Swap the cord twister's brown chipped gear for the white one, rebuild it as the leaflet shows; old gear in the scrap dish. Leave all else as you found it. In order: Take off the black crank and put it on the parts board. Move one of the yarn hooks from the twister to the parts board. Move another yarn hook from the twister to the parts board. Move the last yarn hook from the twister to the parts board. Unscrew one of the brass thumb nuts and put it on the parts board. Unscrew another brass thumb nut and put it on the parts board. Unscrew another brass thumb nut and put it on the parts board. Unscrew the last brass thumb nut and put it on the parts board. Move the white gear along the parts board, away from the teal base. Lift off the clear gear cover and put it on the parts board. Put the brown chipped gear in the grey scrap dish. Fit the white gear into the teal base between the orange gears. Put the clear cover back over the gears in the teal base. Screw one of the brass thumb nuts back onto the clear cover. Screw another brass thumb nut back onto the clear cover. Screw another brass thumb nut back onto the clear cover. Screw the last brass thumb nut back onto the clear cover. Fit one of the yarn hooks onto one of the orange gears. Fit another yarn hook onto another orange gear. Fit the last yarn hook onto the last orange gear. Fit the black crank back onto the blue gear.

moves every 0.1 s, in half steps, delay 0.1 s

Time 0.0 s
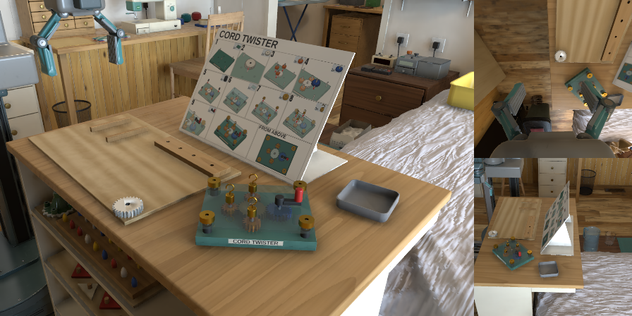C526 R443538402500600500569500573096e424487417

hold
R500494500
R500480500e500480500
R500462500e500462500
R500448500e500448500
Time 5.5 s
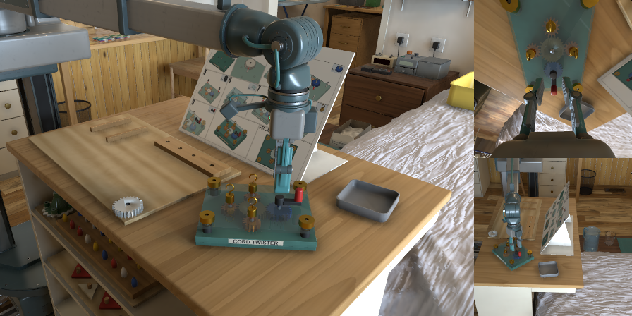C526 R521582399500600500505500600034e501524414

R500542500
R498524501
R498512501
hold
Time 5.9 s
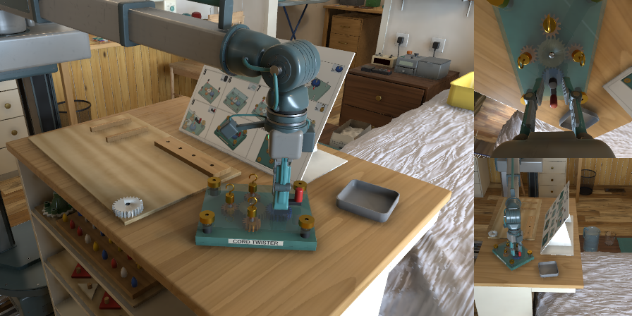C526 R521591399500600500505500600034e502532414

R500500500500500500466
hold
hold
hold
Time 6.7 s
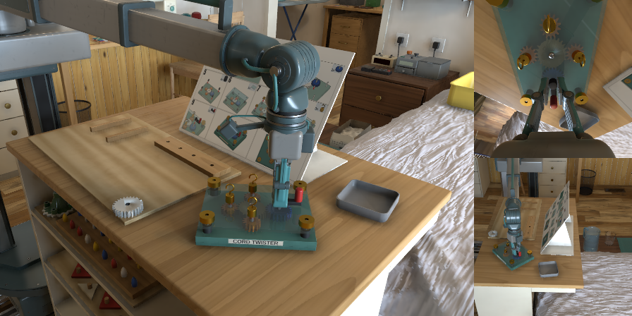C526 R521591399500600500505500600015e501532414

R500494500
R500488500499504498500
R500486500499522498500
R500486500499540498500
R500488500499538498500
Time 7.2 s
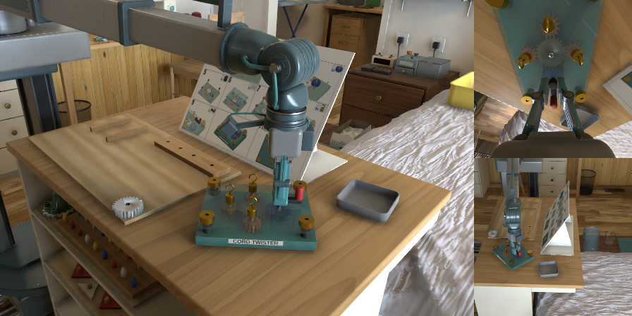C526 R521590399500600500507500600015e501531415

R500486500
hold
R500494500
hold
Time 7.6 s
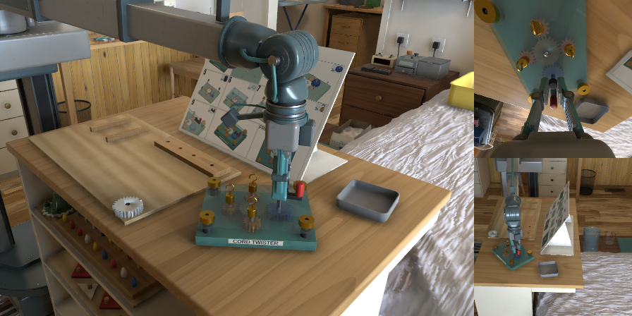C526 R521587399501600499526500597015e501529415

hold
R495474504
R482454510500498500500
R453450529500496500500
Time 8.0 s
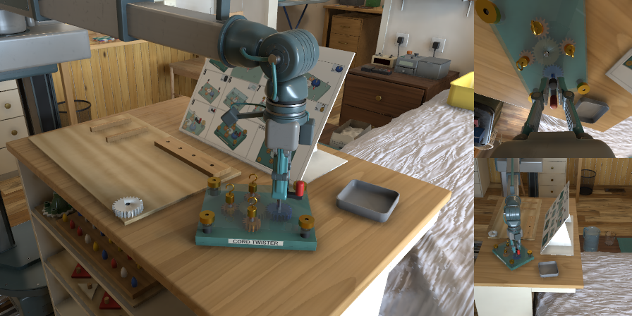C526 R521586399501600499526500597015e501528415

R424466548500494500500
R404486564500492500500
R395500569500492500500
R393508570500492500500
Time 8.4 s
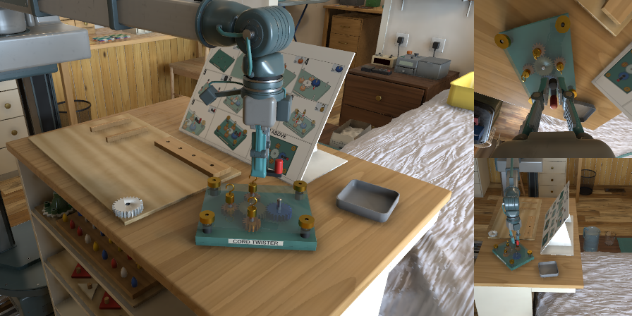C526 R510579407502600499523500597015e489522422

R391510570500490500500
R393510570500490500500
R394510572501492502500
R394510572501492502500
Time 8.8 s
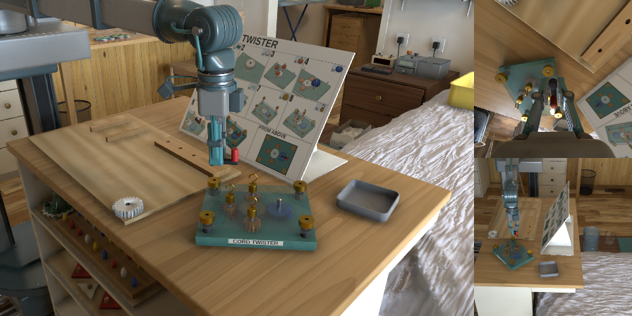C526 R491581419502600499517501599015e470523435

R393508570501492502500
R393508570501492502500
R391508570501492502500
R391510570501492502500
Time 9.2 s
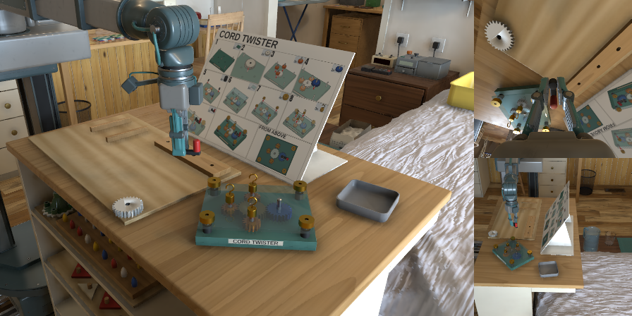C526 R472583432501600499512501599015e451524448

R393512570501492502500
R397524568501492502500
R407538561501494502500
R432560543501496502500
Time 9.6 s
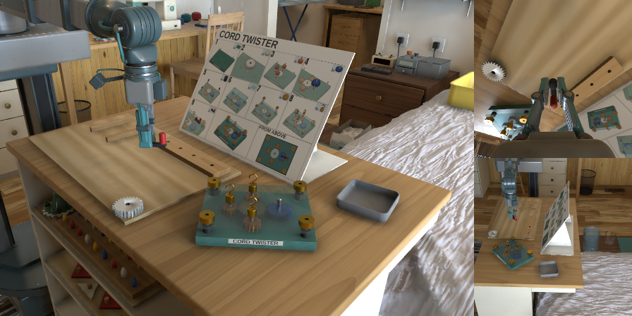C526 R452585444501600499507501600015e433526460

R462576524
R486570509
R497550503500500500519
R501526502
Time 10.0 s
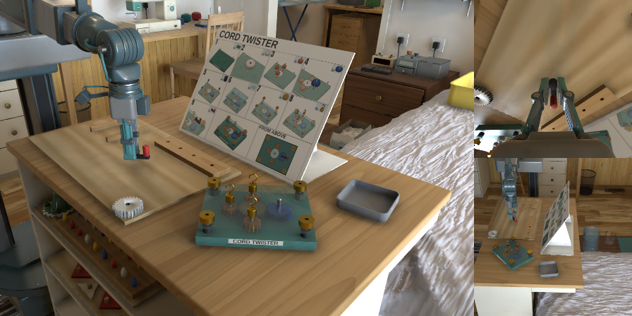C526 R443597450500600500505500600015e424536466

hold
R500502500
hold
hold
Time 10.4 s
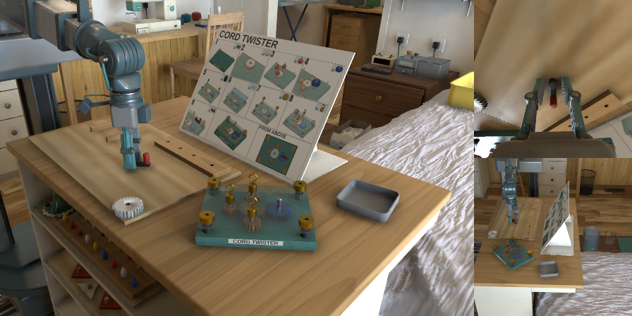C526 R444600450500600500505500600034e424538466

hold
hold
R500476500
R503450497
R517426483
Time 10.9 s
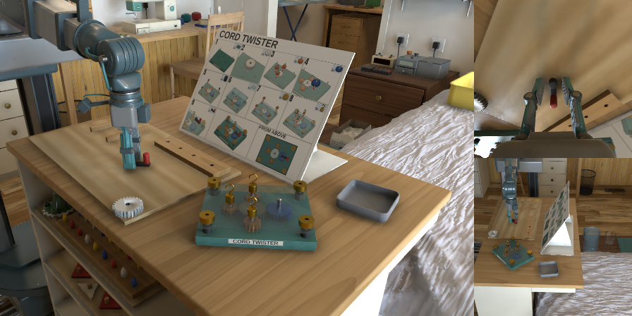C526 R443599450500600500505500600034e424538466

R535422468
R561440444
R578466428
R590482417
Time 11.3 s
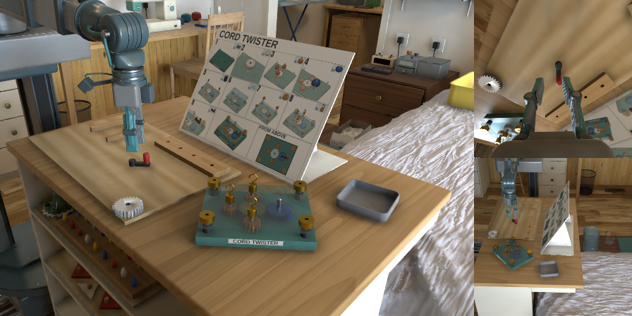C526 R449586445500600500505500600034e429527462

R593488414
R591490417499500498500
R591490417
R591490417
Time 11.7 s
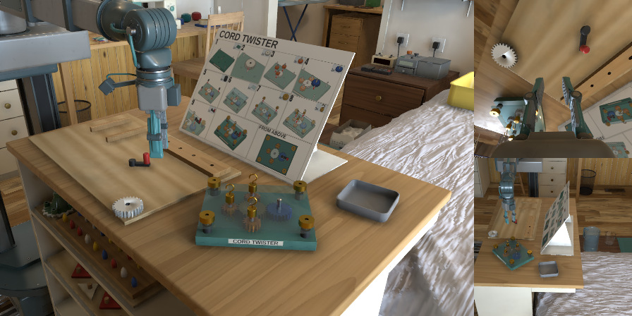C526 R465584430500600500505500600034e446525447

R591490415
R591490415
R591490415
R591490417500500500500
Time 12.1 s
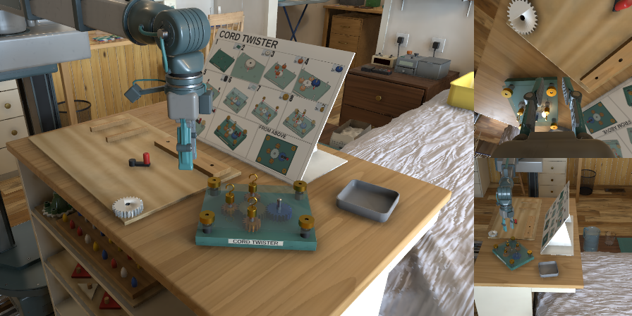C526 R481582415500600500505500600034e462524432

R591490417
R590490417
R586490419
R573492432
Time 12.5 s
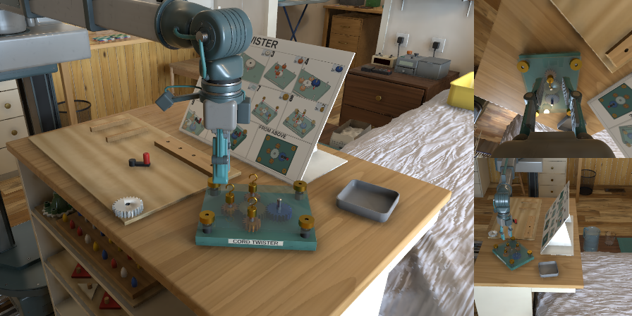C526 R497580400500600500505500600034e478522417

R556494448500500500500
R534496469
hold
hold
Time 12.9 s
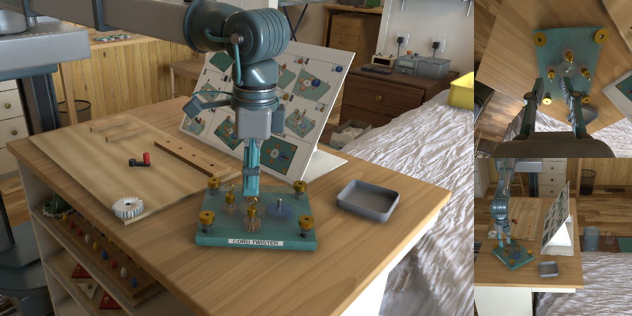C526 R508579390500600500505500600034e489521407

hold
R500516500
R500532500
R500550500
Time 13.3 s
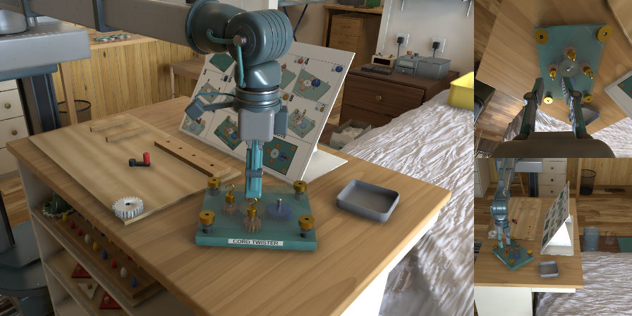C526 R509580390500600500505500600034e490522406

R500556500
R500548500
R500538500
R500522500
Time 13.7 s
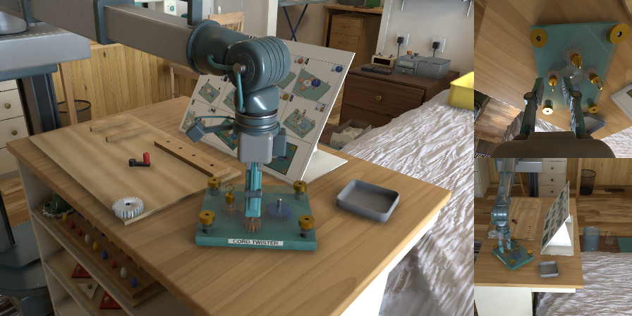C526 R509589390500600500505500600034e490530406

R500510500
hold
R500500500500498500466
hold
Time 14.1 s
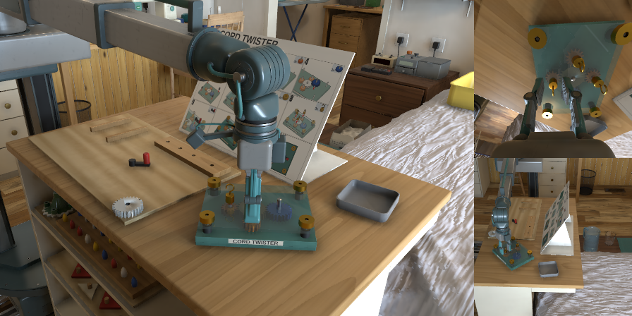C526 R509591390500600500505500600034e490532406

hold
hold
hold
hold
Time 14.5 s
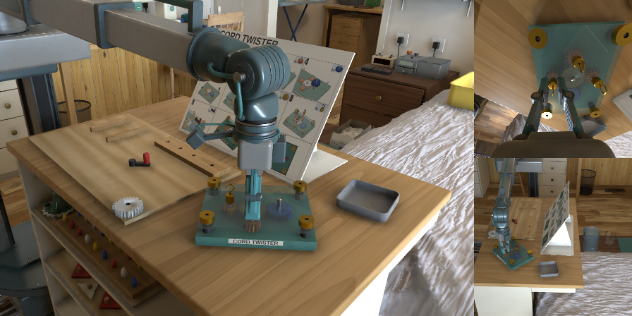C526 R509591390500600500504500600015e490532406

hold
hold
R500494500
R500490500499504498500
R500488500499524498500
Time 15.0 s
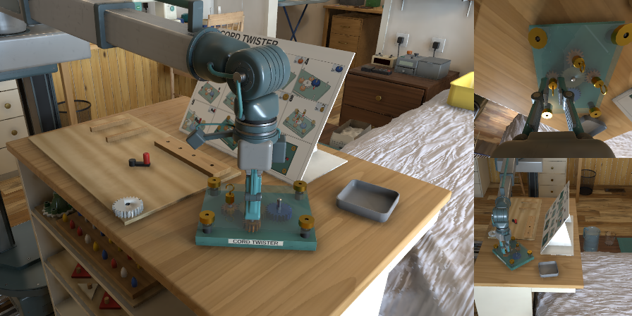C526 R509591390500600500504500600015e490532406

R500486500499542498500
R500486500497538499500
R500486500
R500488500
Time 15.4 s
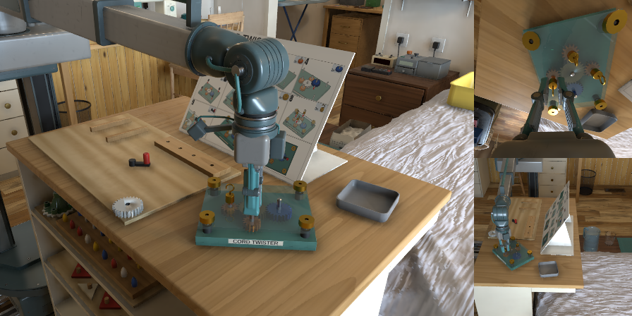C526 R509589390501600499523500597015e489530407

hold
hold
hold
R494474508
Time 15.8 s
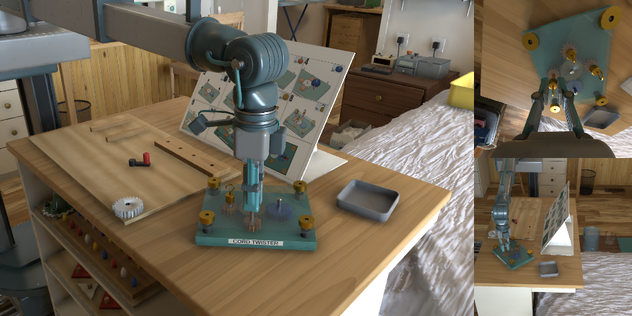C526 R509587390501600499525501597015e489529407

R486452520
R464450547500496500500
R442470576500492500500
R426492596500490500500
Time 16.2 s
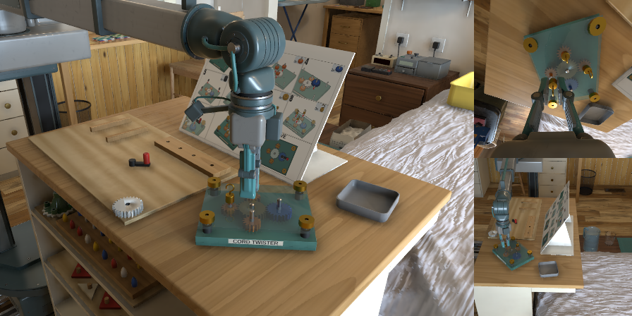C526 R506581393501600499525501597015e487523410

R420504605500490500500
R419510607503490501500
R418512605503490501500
R418514605501490502500
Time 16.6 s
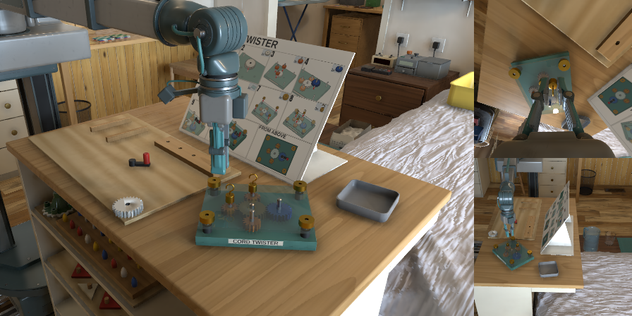C526 R495580408502600498519501598015e473523428

R418512605501490502500
R418512605501490502500
R418514605503488501500
R420522603503488501500
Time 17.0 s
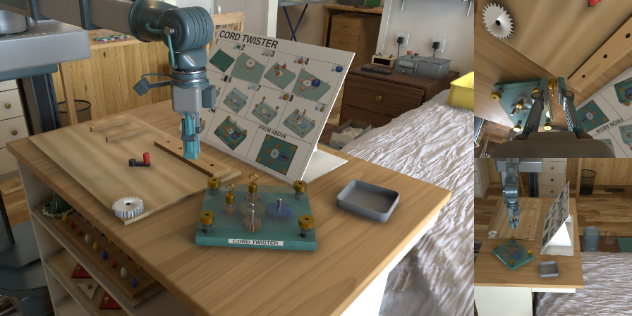C526 R478583430501600499513501599015e458525446

R426536596503488501500
R448560569
R470578540
R486574515501498502500
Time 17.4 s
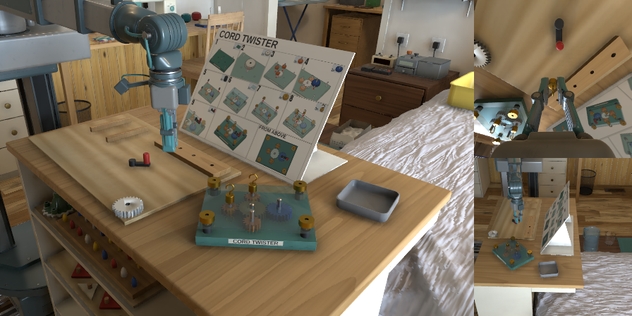C526 R465589447501600500506500600015e445530461

R495554504500498500519
R500528500
R500512500500500500500
hold
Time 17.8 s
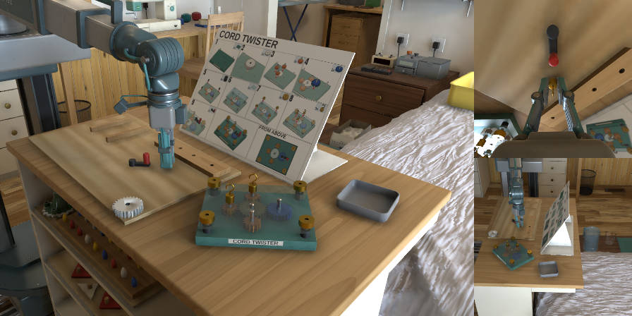C526 R464600449500600500504500600016e443539463

hold
hold
hold
hold
R500472500
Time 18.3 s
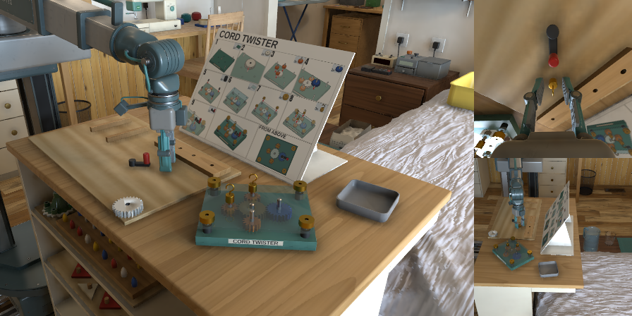C526 R464600449500600500505500600034e443539463

R503444497
R516422479
R535422454
R554440426500502500500
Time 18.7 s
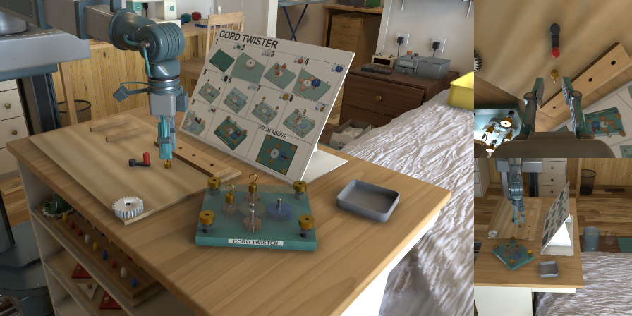C526 R465590447500600500505500600034e444532462

R569462408
R577478399
R579484394
R579486394
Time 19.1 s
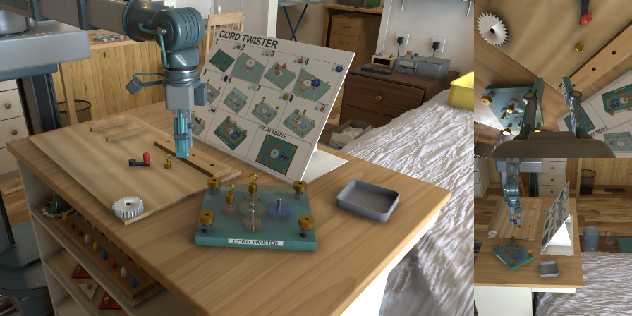C526 R475584433500600500506500600034e455525448

R579484394
R578484396
R575484399
R562486412
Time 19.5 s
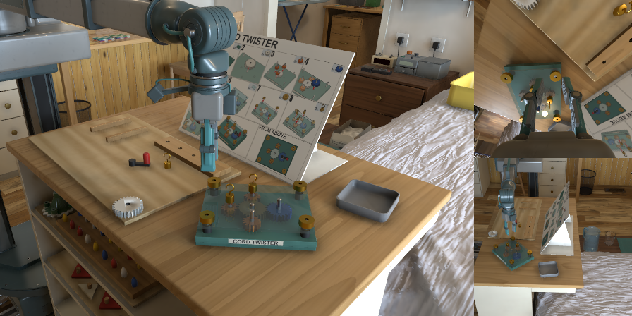C526 R491580412500600500505500600034e470523430

R550490431500498500500
R528494460
hold
R503500497
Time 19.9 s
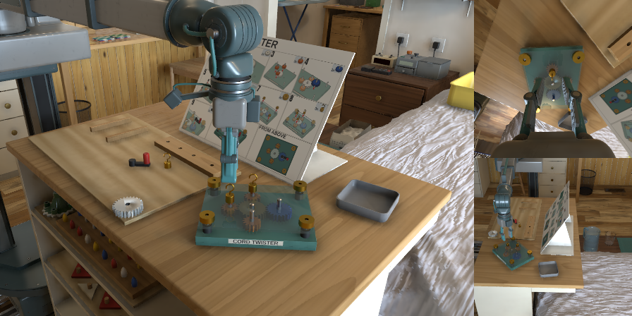C526 R499579400500600501505499600034e480521417

hold
hold
R500516500
R500532500
R500550500
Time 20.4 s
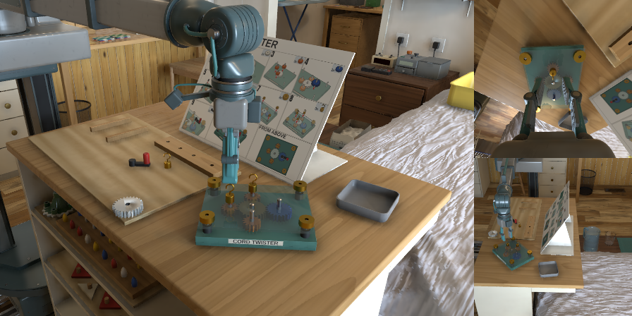C526 R499579400500600500505500600034e480522416

R500556500
R500548500
R500536500
R500522500
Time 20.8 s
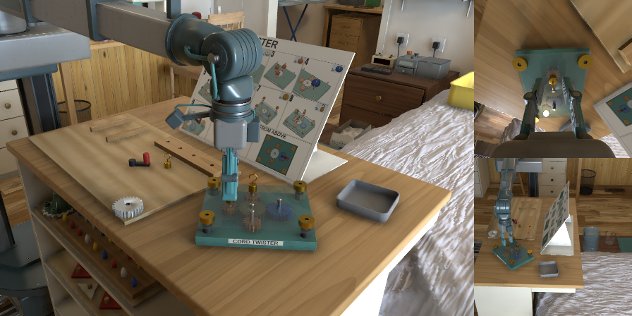C526 R499588400500600500505500600034e480530416

hold
hold
R500500500500500500466
hold
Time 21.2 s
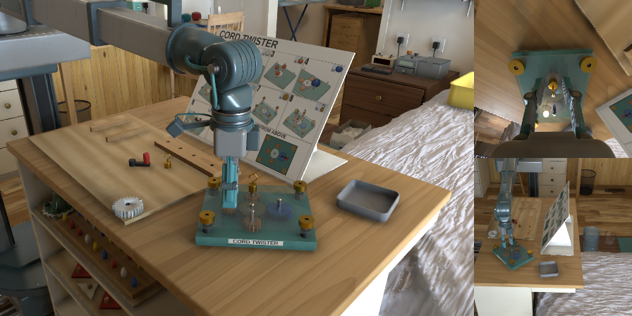C526 R499591400500600500505500600034e480532416

hold
hold
hold
hold
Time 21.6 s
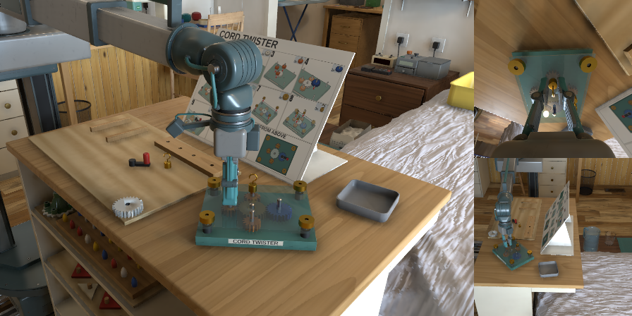C526 R499591400500600500505500600015e480532416

hold
hold
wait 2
R500494500499500498500
R500490500497504499500
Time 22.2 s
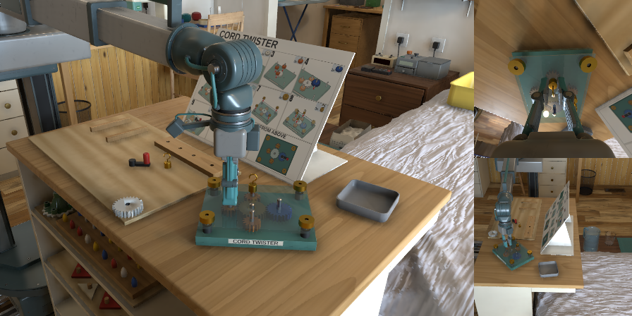C526 R499591400500600500505500600015e480532416

R500488500497524499500
R500486500499542498500
R500486500499538498500
R500484500
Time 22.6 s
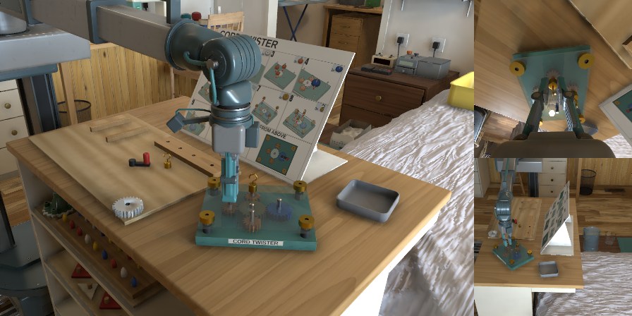C526 R499589400501600499517501599015e480531417

hold
hold
hold
R500500500
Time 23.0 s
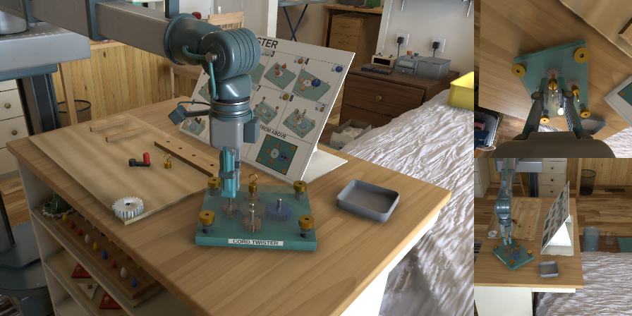C526 R499587400501600499525501597015e480529417

hold
R500496500
R495476504
R485454512500498500500
R457454534500494500500
R429470557500490500500
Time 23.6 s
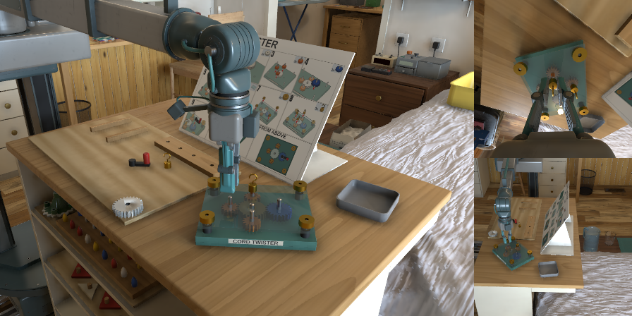C526 R498584401501600499525501597015e479525418

R410492574500488500500
R401506580500488500500
R399514580500488500500
R399516580501486502500
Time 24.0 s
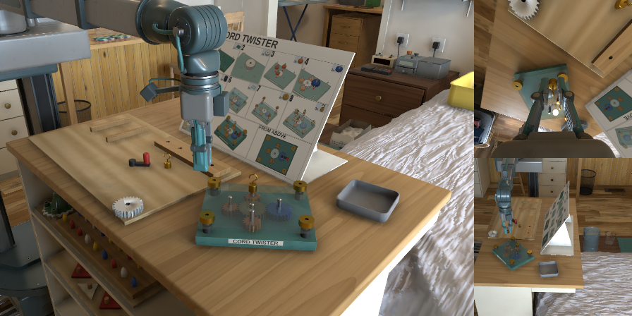C526 R484581413501600499519501598015e464523430

R402514582501486502500
R401516580501486502500
R404528576503488501500
R412542569503490501500
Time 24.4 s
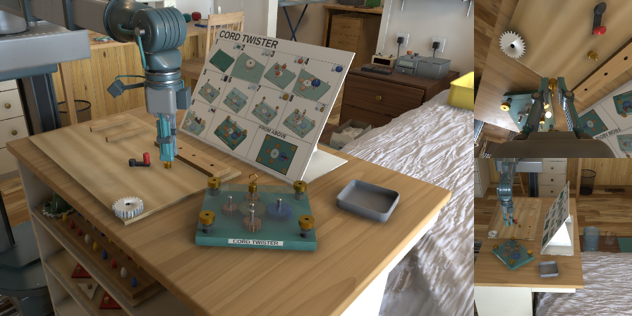C526 R466583427501600499510501599015e447525444

R439564549501492502500
R466576529501496502500
R487570511
R497552503501500502519
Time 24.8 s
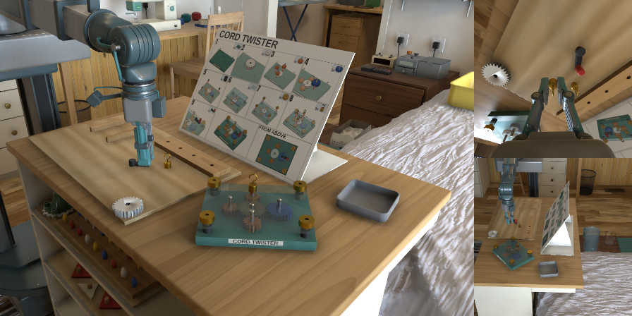C526 R455591436501600499505500600015e435533453

R500526500500500500500
hold
R500502500
hold
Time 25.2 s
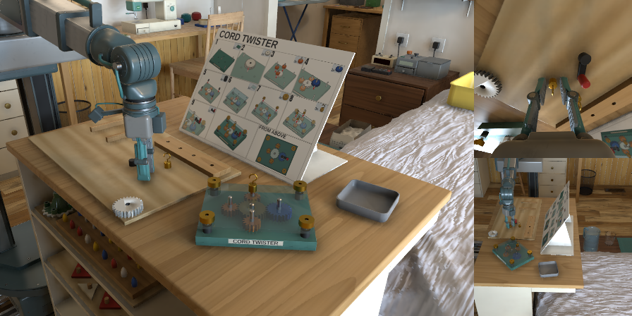C526 R454600437500600500505500600031e435539453

hold
hold
hold
R500472500
R504442499
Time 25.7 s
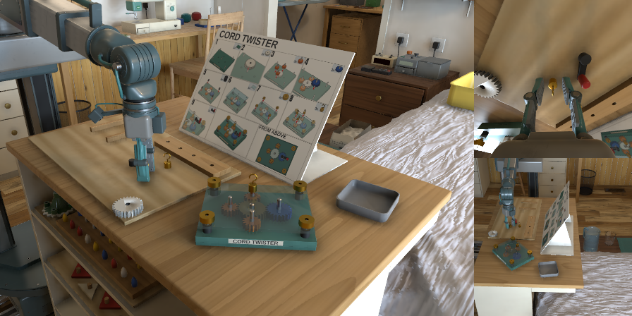C526 R454600437500600500505500600034e435539453

R527422486
R556422474
R588442456500498500500
R608464447
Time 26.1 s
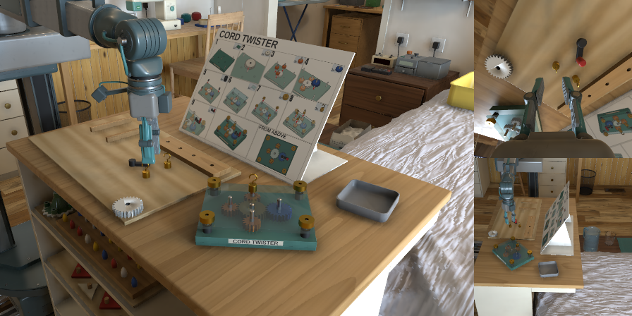C526 R460587434500600500505500600034e439529451

R620478443
R622484442
R621484440
R621484440
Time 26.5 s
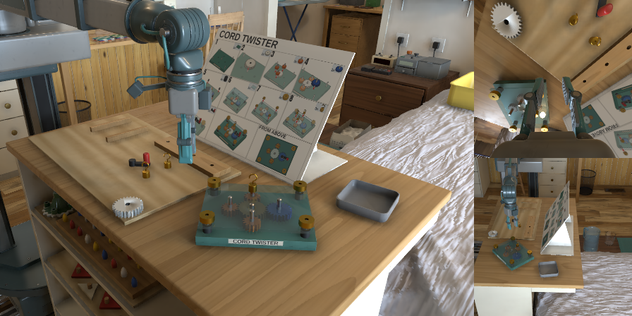C526 R481583424500600500504500600034e458525441

R621484440
R618484443
R600486452
R578490462500502500500
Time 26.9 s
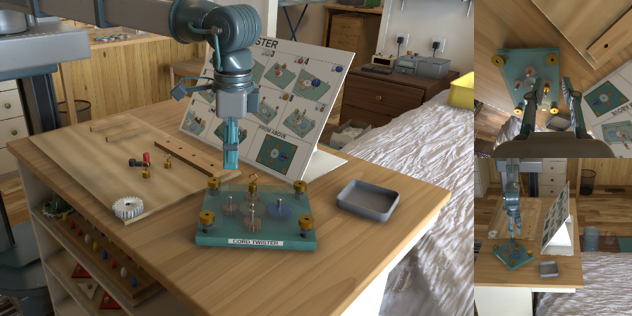C526 R502580414500600500504500600034e480522430

R545494478
hold
R506500498
hold
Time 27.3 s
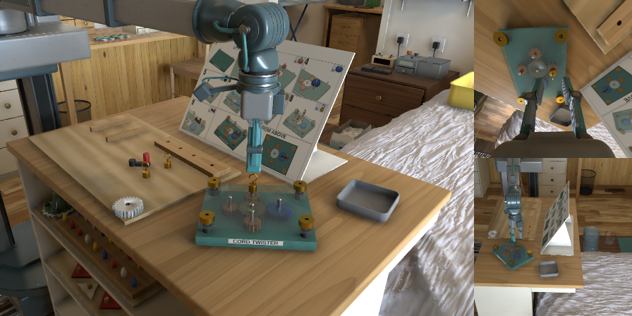C526 R510579410500600500505500600034e490521425

hold
R500516500
R500534500
R500550500
R500556500
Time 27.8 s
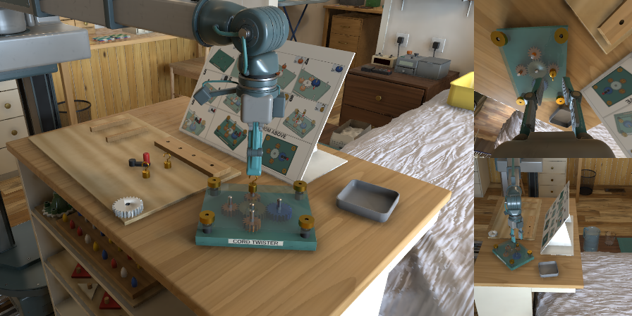C526 R510581410500600500505500600034e490523425

R500548500
R500536500
R500522500
hold
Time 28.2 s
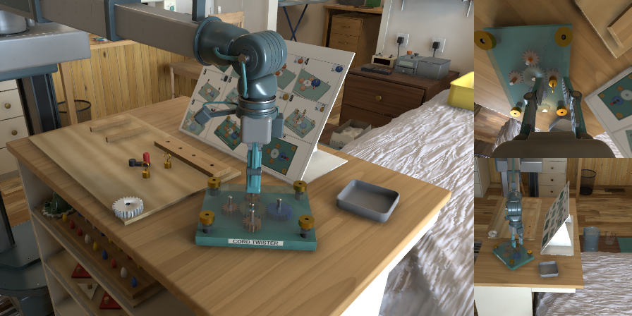C526 R510590410500600500505500600034e490531425

hold
R500500500500500500466
hold
hold
